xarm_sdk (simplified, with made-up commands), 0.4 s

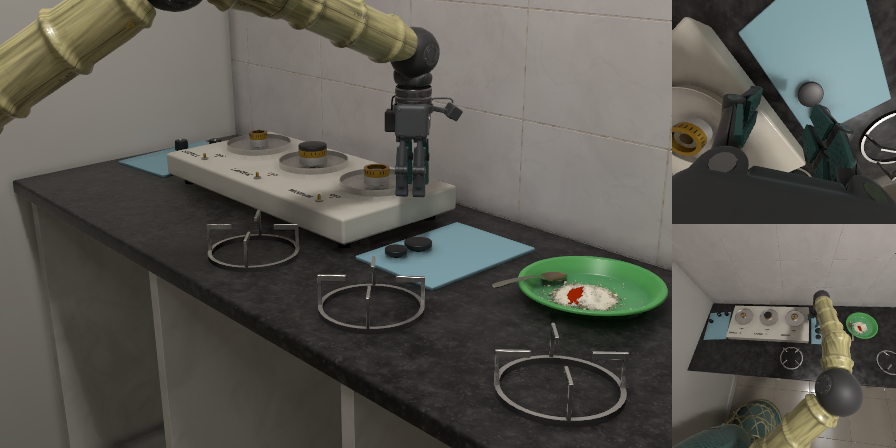R 798 -627 117, 0 0 -100, -85 -53 0, 64. Base. Camera -443 -1576 597, 69 64 -34, 67 -74 -2
arm.set_servo_cartesian([798.1, -627.2, 117.3, 179.9, 0.3, -58.1])
arm.set_gripper_position(488)
base.move(0.0, 0.0, 0.0)

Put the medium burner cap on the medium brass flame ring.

arm.set_servo_cartesian([779.4, -649.3, 93.3, 180.1, 0.4, -41.4])
base.move(-0.1, 0.0, 0.0)
